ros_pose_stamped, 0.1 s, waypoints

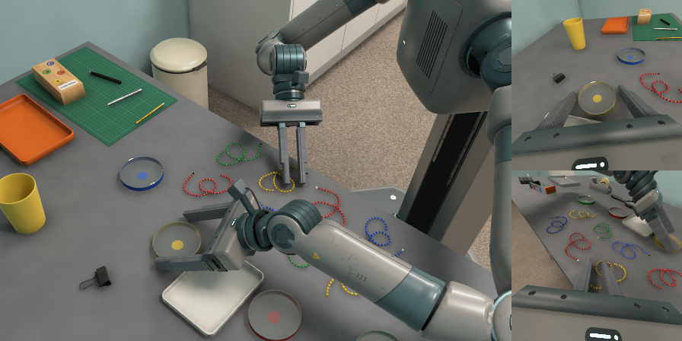R 425 168 17, 7 81 -58, 100 -8 0, 22. L 675 292 22, 71 -42 -56, -50 -86 0, 104. Camera 653 842 780, -14 -67 -73, -98 17 4
right_pose: {position: {x: 0.4246, y: 0.1682, z: 0.0167}, orientation: {x: -0.654, y: -0.600, z: -0.339, w: 0.312}}
right_gripper: {position: 0.0218}
left_pose: {position: {x: 0.6754, y: 0.2923, z: 0.0217}, orientation: {x: 0.854, y: -0.229, z: 0.451, w: 0.124}}
left_gripper: {position: 0.1040}

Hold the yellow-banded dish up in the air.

right_pose: {position: {x: 0.4243, y: 0.1683, z: 0.0146}, orientation: {x: -0.655, y: -0.599, z: -0.338, w: 0.311}}
left_pose: {position: {x: 0.6753, y: 0.2922, z: 0.0212}, orientation: {x: 0.855, y: -0.226, z: 0.451, w: 0.123}}
left_gripper: {position: 0.1030}
